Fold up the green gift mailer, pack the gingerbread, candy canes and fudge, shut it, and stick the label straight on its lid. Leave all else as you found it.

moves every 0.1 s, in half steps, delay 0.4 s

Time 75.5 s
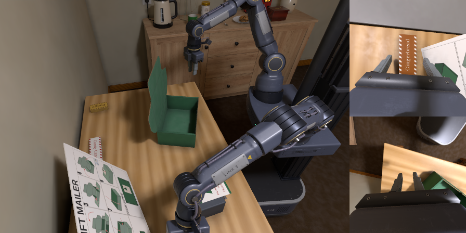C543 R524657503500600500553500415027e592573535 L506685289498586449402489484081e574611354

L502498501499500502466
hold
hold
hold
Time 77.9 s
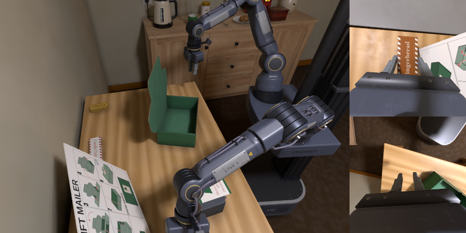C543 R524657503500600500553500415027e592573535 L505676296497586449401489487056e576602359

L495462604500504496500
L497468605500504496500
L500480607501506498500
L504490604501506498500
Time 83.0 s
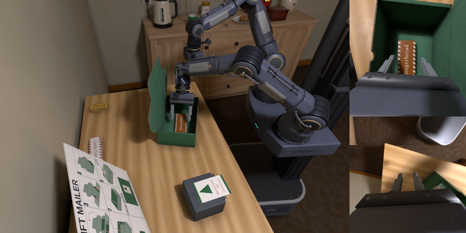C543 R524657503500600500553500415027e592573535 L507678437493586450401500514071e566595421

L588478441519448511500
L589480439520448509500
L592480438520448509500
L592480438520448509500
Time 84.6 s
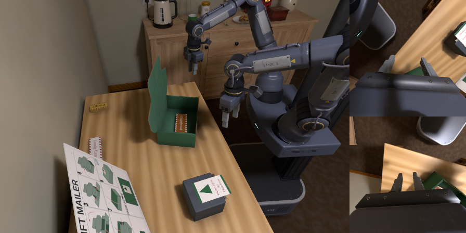C543 R524657503500600500553500415027e592573535 L555653405505599487434493425071e617564380

R500446500e501456498 L503446499e503458499
R503450499e501456498 L502450501e500458500
R503458499e498460499 L503460499e497458501
R502458501e497460501 L501458498e497458501
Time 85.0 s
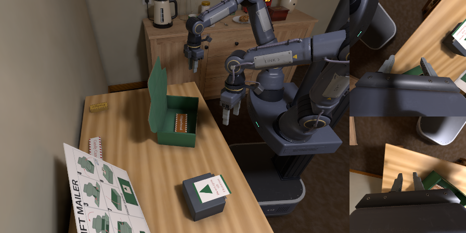C543 R524652503500600500553500415027e592569535 L555649405505599487434493425071e617560380

R502456501e497460501 L503456499e497458501
R503456499e498458499 L502456501e497458501
R503456499e498458499 L502458501e497458501
R503458499e498460499 L503460499e497460501
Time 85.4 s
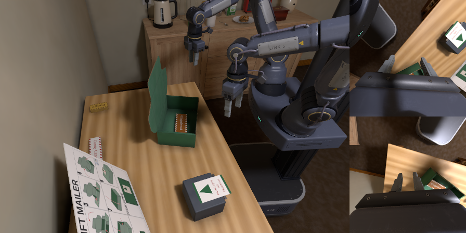C543 R524641503500600500553500415027e592558535 L555637405505599487434493425071e617548380

R500464500e496460500 L503464499e496458502
R501476498e493468500 L503476499e492464502
R503492499
hold
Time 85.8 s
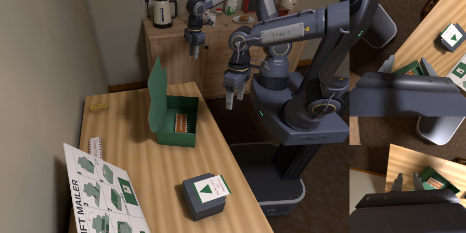C543 R525631503500600500553500415027e592548535 L555628405505599487434493425071e617539380

hold
hold
hold
B502500500
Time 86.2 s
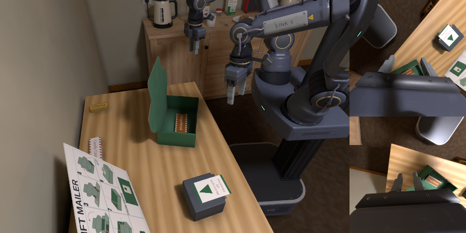C543 R524628503500600500553500415027e592544535 L555624405505599487434493425071e616535380

B510502500
L500498500 B522504500
B534505500
B545507500
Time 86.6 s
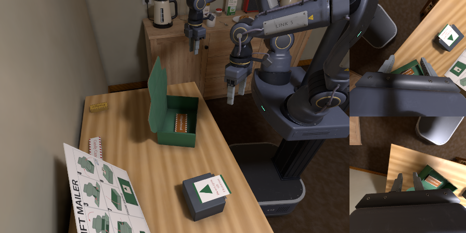C543 R524628503500600500553500415027e592544535 L555624405505599487434493425071e617535380

B554508499
B559509499
B563510500
B564510500
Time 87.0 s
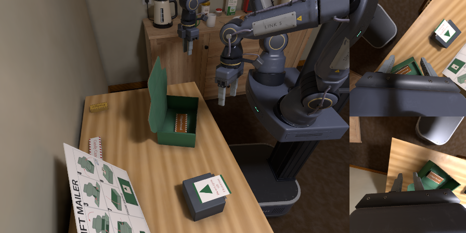C543 R511627500500600500553500415027e578544532 L542624402505599487434493425071e602535378

B561509499
B555509499
B546508500
B536506500
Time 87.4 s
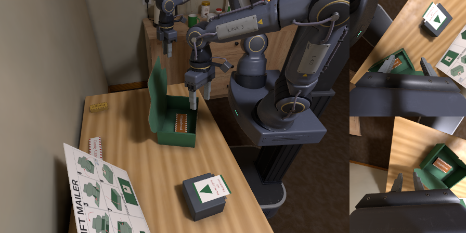C543 R488628496500600500553500415027e559544528 L518624397505599487434493425071e583535374

B523503500
B510501500
hold
hold
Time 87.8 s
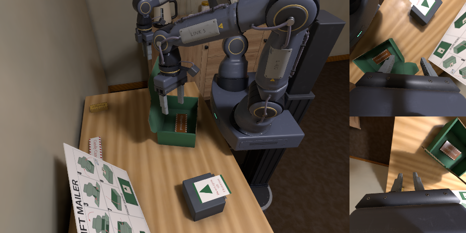C543 R466628491500600500553500415027e536544524 L496624393505599487434493425071e560535369

hold
hold
R538514511 L476520470501474503513
R578526521 L453540442503448506500
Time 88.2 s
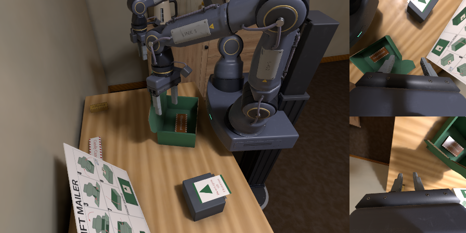C543 R463627491500600500553500415027e530544523 L493624392505599487434493425071e554535368

R594532522 L444548430503440506500
R589532522 L442546429503440506500
R591534526 L440550428504438509500
R593534524 L440550428504438509500
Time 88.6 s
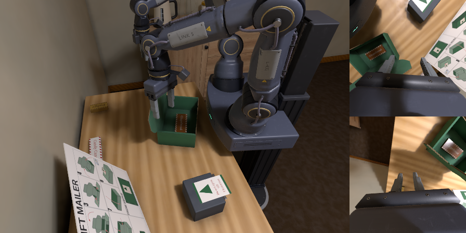C543 R470631493500600500553500415027e536542524 L487629386505599489450493414071e550536368

R593534524 L440548428502436508500
R593534524 L440548428502436508500
R591532523 L441548435502438508500
R591534523 L439548446504438509500
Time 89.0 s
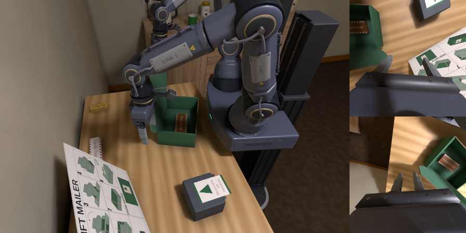C543 R489638498500600500553500415027e550537524 L474639371504600494492494400084e539540367

R590534525 L435544480504436509500
R587536521 L433538519502436508500
R569544501 L430534552502436508500
R544550480500498500500 L432532569502436508500
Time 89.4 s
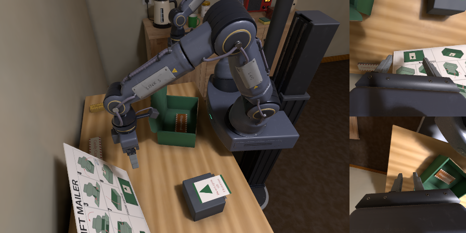C543 R509646503500600500553500415027e564535522 L461650357501600498539497408084e526548365

R523534481 L429532577502438508500
R510512492 L431532578504438509500
L434530577504436509500
L434530573504438509500
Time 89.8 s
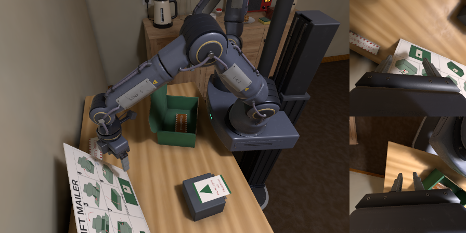C543 R522654504500600500553500415027e570534520 L448657363498600499573501432084e516554369

L432532576504438509500
L433532574502438508500
L434530573502438508500
L439528568503442506500
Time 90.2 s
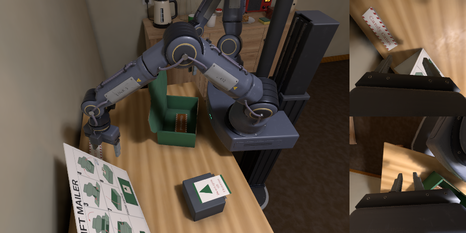C543 R524657502500600500554500416027e566535521 L431665382492600499597508479084e502565386

L461518542503464506500
L487504513
hold
L504498498500500500500
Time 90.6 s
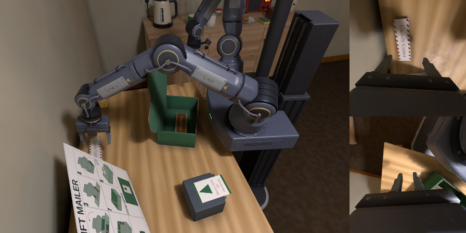C543 R524657503500600500554500416027e566535521 L418671395488599496597512519084e496575397

hold
hold
L496528500500500500492
L489556503
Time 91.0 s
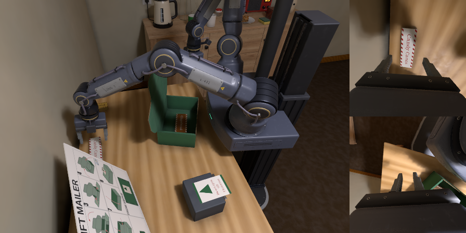C543 R524657502500600500554500416027e566535521 L415673399487599496595514529084e494581401

L489572503
L490564501
L495550497
L498528499
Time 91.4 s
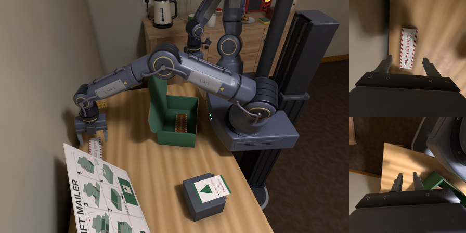C543 R524657503500600500554500416027e566535521 L414677399487599496595514529084e493583401

L500508500
hold
hold
L501500498502500501466
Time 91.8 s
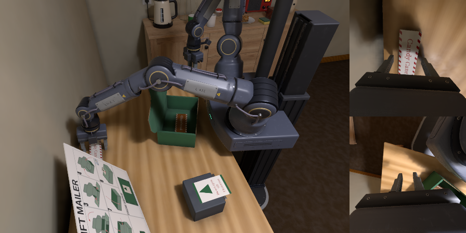C543 R524657502500600500554500416027e566535521 L412690399487599496595513529076e489595401

hold
hold
L503498499
hold
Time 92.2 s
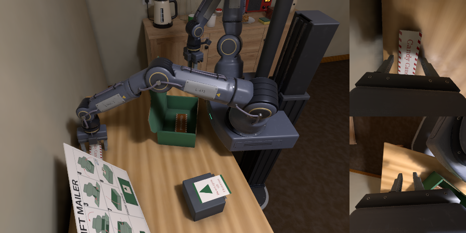C543 R524657503500600500554500416027e566535521 L412690399487599496595513529076e489596401

hold
hold
hold
L500498500500500500490
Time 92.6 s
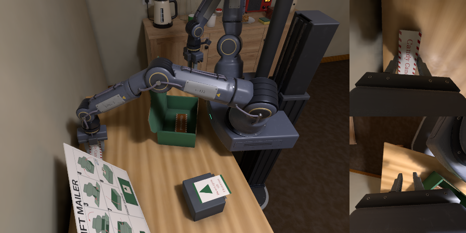C543 R524657503500600500554500416027e566535521 L412690399487599496595513529050e489596401

L503490499
L509456496498504499500
L521420492497512501500
L548424482498530499500
L576446473497550498500
L592458466494562494500
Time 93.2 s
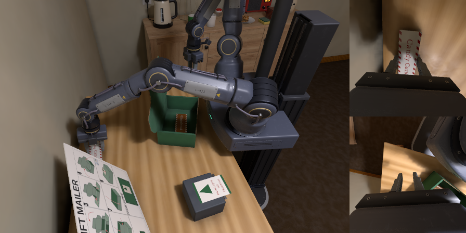C543 R524657502500600500554500416027e566535521 L412689399487599496595513529049e490592401

L594460467494564494500
L593462464494562494500
L593462464495562497500
L593462464495562497500
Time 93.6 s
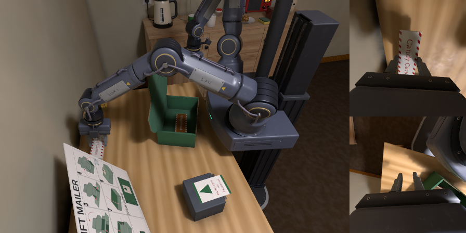C543 R524657503500600500554500416027e566535521 L421676396486599497599514508049e496576398

L593462464494562494500
L593462464494562494500
L593462464493562496500
L595460465493562496500
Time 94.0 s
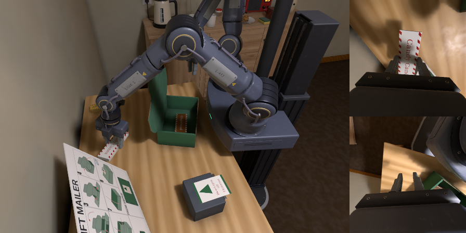C543 R524657502500600500554500416027e566535521 L444667388488599499589511455049e511555385

L593462464494562494500
L593462464494564494500
L591462463496562495500
L592462466495560497500
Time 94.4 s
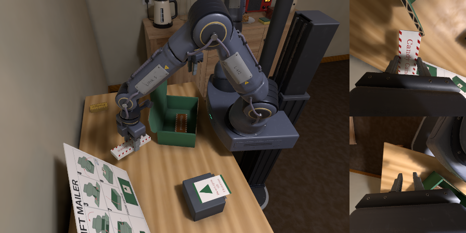C543 R524657502500600500554500416027e566535521 L461660381490599499564506423049e523546377

L589464471493560496500
L577474492494562494500
L562488518496562495500
L540506554498564496500
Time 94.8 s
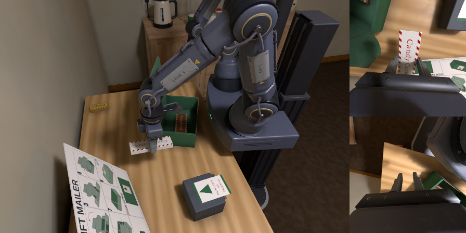C543 R524657502500600500554500416027e566535521 L481652374492600500522501402049e542539367

L524520581498564496500
L515528597499564497500
L515528601499562497500
L514526599499560497500
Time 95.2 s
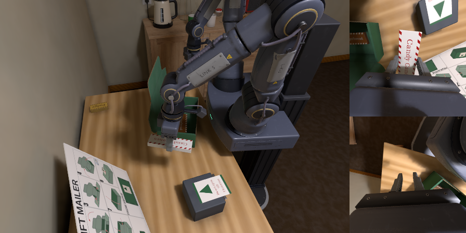C543 R524657502500600500554500416027e566535521 L498647374494600499471497404049e558535364

L514528599501562498500
L514528599501562498500
L514528599499562497500
L515528601499564497500
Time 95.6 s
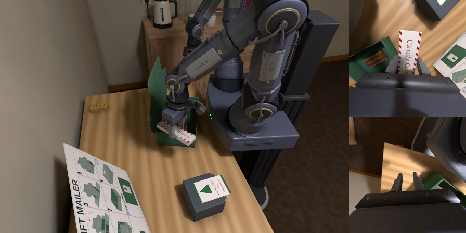C543 R524657502500600500554500416027e566535521 L501653394497600499430497429049e547536369

L514528599501562498500
L514528599501562498500
L515524590501556498500
L510514557500536500500
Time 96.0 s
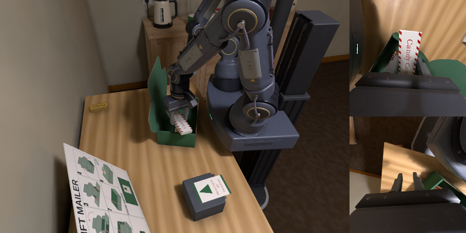C543 R524657502500600500554500416027e566535521 L504658413498600500407498463049e536539376

hold
hold
hold
L496534500500500500500
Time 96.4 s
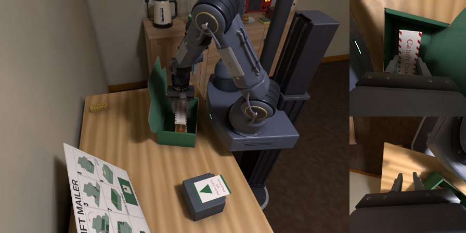C543 R524657503500600500554500416027e566535521 L506664434500600500400500507049e524544389

L493570500500502500500
R500500500 L496586500
L500580500
L503554499
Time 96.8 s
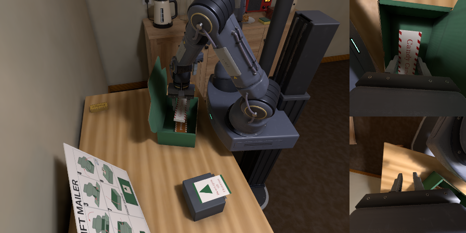C543 R524657502500600500554500416027e566535521 L506666437500600500401500513049e521546393

L503528499500500500517
L501510498
hold
hold
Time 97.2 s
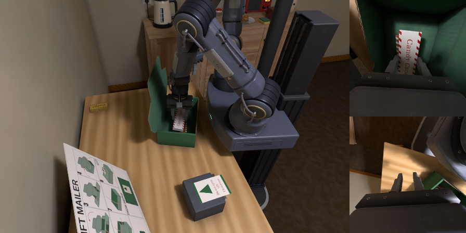C543 R524657503500600500554500416027e566535521 L505682437500600500401500514049e513553402

hold
hold
hold
hold
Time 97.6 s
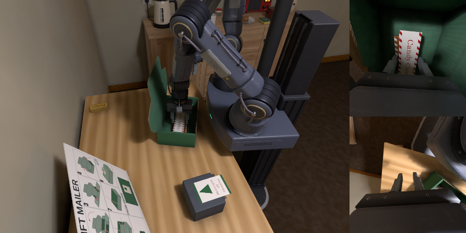C543 R524657503500600500554500416027e566535521 L505686437501600500401501514066e511556405

R475488534499502502540 L503456499
R447480566498504503540 L502416497
R431478571498506503540 L502402485500496500500
R419484555500506504540 L500412468500490500500
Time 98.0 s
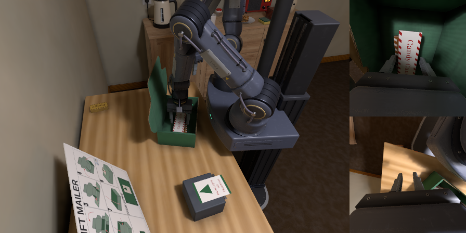C543 R524657503500600500554500416027e566535521 L505686437500600500401500514066e511556405

R409498516500506504540 L499440439500478500500
R403510483500506504533 L501466412500468500500
R400516460499506506500 L500482398500462500500
R403516457499506506500 L500486401500462500500
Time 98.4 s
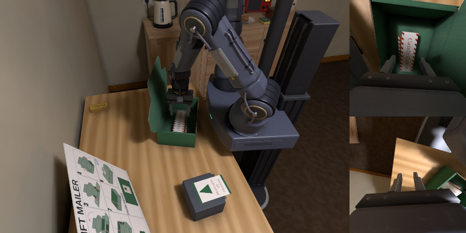C543 R510653516497600498551500414045e562535523 L505667434500600500401500511066e521546390

R405518456499506506500 L500488401500464500500
R404518455499506506500e412536504 L500490398498464499500
R404518455497506505500e416540497 L500490398498462499500
R403518457497506505500e418540489 L500488401500462500500
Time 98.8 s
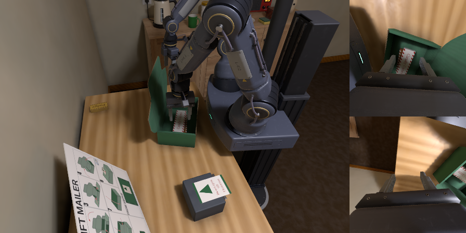C543 R488656510494600497546500411078e543541527 L505662414500600500401500485066e533541376

R404518458499504506500 L499488402500464500500
R404516458499504506500 L499488402498464499500
R404516458499506506500 L499488402498464499500
R403518457497506505500 L500488405500466500500
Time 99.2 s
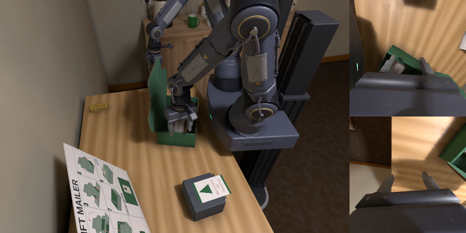C543 R470660502492600496543500410078e529547527 L505660395500600500408500461066e541539368

R404518458497504505500 L501492443499480502500
R405516460499506506500 L502496480
R403516459499506506500
R404518458499506506500
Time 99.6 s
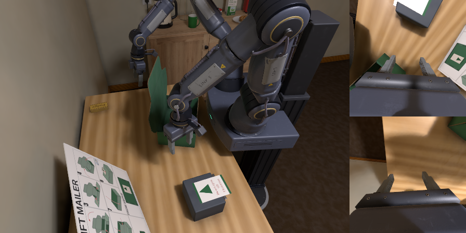C543 R448664493488599496539501408078e513556522 L504658374500600501422501438066e551538362

R404518458497504505500
R404516458497504505500 L502500501
R405516460499506506500
R409516461499506506500
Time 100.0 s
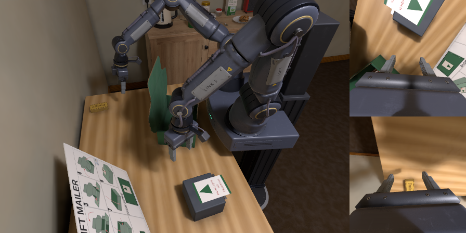C543 R427668484485599495536500407078e499568514 L504657369500600500425500434066e553537361

R442510476
R480502491
L503498502500498500500
hold
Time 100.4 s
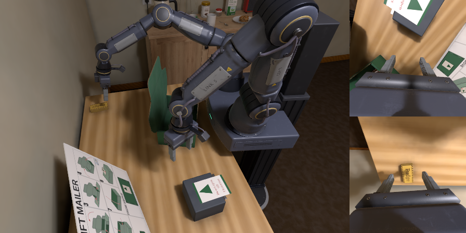C543 R407672474482598494532500405078e488584503 L504657369500600500425500434066e553537361

hold
hold
hold
R503498502 L501498503
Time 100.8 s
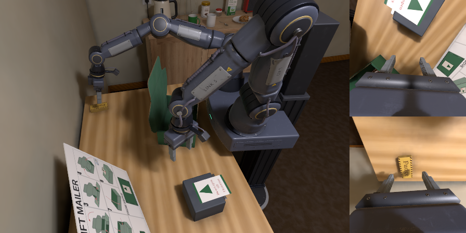C543 R402673472481598494531500405078e485593497 L504657369500600500426500433066e553537361

L501500503
L501500503
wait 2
R498526503499502502492
R491556507
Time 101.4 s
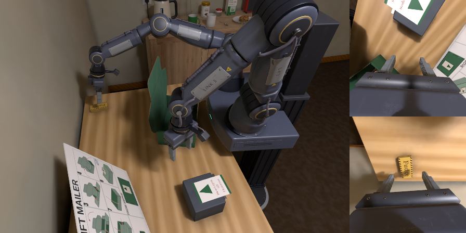C543 R402673472481598494531500405078e485592498 L504657369500600500426500433066e553537361

R488570505
R488564500
R492546498
R497526498
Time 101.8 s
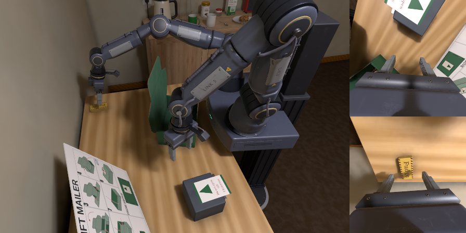C543 R401678473480598494530500405078e485594498 L504657369500600500426500433066e553537361

R500508500
hold
hold
R503498499500500500466
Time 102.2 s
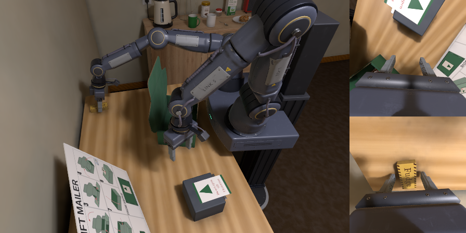C543 R398690473480598493530500405070e482606495 L504657369500600500426500433066e553537361

hold
hold
hold
hold
hold
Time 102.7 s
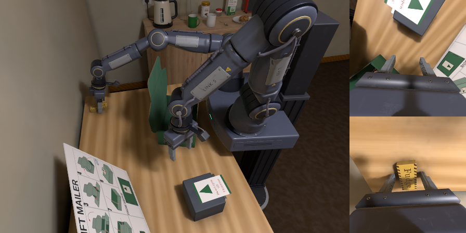C543 R398691473480598494530500405070e482607494 L504657369500600500426500433066e553537361

hold
hold
hold
hold
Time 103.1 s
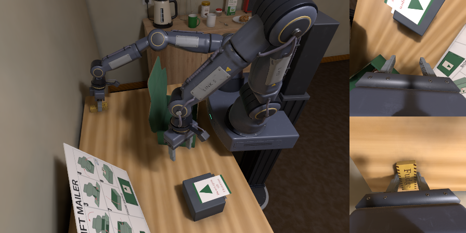C543 R398691472480598494530500405044e482607494 L504657369500600500426500433066e553537361

R502458501
R502418501
R502396501
R504404500
R502404501
R502402501e509466501
R503404502
